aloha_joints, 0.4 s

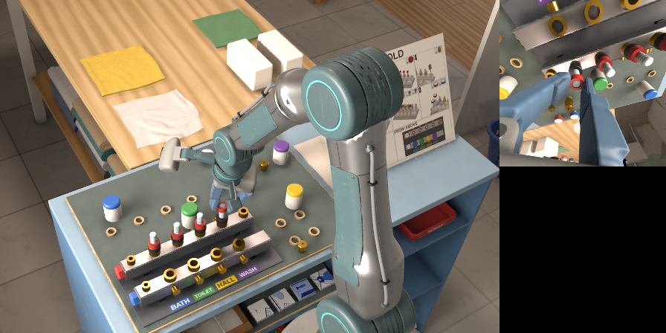R joints -4 13 132 -1 19 40, 478 29 125, 28 1 -96, 55 82 17, 22. Torso joints 214. Base. Camera -330 502 1172, 59 -40 -70, -52 -85 5
[-0.070, 0.223, 2.300, -0.022, 0.337, 0.696, 0.24, 0.214, 0.000, 0.000, 0.000]

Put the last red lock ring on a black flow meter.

[-0.070, 0.246, 2.306, -0.025, 0.308, 0.698, 0.18, 0.214, 0.000, 0.000, 0.000]
